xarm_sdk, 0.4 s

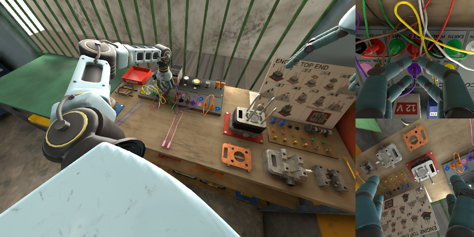R 547 -25 1227, 0 0 -100, 0 100 0, 112, tips 19 -66 131, 19 66 131, -19 66 131, -19 -66 131. L 504 518 887, 2 1 -100, -43 90 0, 8, tips 18 12 131, 19 -13 131, -19 -12 131, -19 12 131. Base. Head 43 54. Camera 108 52 1398, 43 40 -81, 68 -74 0
right.set_servo_cartesian([547.4, -24.9, 1226.8, -179.9, -0.1, -180.0])
right.set_gripper_position(850)
right.move_thumb(18.6, -65.9, 131.2)
right.move_index(18.6, 65.7, 131.2)
right.move_middle(-18.6, 65.7, 131.2)
right.move_ring(-18.6, -65.7, 131.2)
left.set_servo_cartesian([503.7, 518.2, 887.5, 179.9, 1.4, -154.5])
left.set_gripper_position(65)
left.move_thumb(18.4, 12.1, 131.1)
left.move_index(18.6, -12.6, 131.1)
left.move_middle(-18.6, -12.4, 131.2)
left.move_ring(-18.6, 12.3, 131.1)
base.move(0.0, 0.0, 0.0)
head.move(42.6, 53.7)

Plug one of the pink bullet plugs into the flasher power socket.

right.set_servo_cartesian([547.8, -24.6, 1226.5, -179.9, -0.1, -180.0])
left.set_servo_cartesian([503.9, 518.3, 892.2, 179.9, 1.4, -154.6])
left.set_gripper_position(75)
left.move_thumb(18.3, 12.1, 130.8)
left.move_index(18.6, -13.6, 131.2)
left.move_middle(-18.6, -13.2, 131.3)
left.move_ring(-18.6, 13.1, 131.3)
